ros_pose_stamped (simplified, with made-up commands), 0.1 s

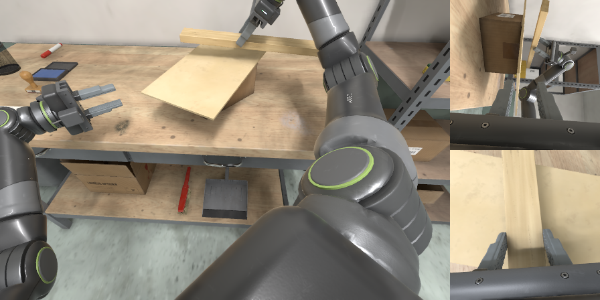R 573 -533 1081, 49 24 -84, 61 -78 13, 50. L 618 -139 1025, -16 -99 0, 0 0 100, 32. Camera 115 -56 1310, 50 -44 -75, -66 -75 0
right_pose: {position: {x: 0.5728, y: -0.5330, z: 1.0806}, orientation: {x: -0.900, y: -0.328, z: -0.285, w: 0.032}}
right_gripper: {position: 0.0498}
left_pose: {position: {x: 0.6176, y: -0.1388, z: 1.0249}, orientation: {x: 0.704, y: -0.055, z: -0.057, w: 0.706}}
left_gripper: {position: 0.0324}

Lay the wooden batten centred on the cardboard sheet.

right_pose: {position: {x: 0.5950, y: -0.4865, z: 1.0753}, orientation: {x: -0.896, y: -0.340, z: -0.284, w: 0.037}}
right_gripper: {position: 0.0409}
left_pose: {position: {x: 0.6178, y: -0.1387, z: 1.0250}, orientation: {x: 0.704, y: -0.055, z: -0.057, w: 0.706}}
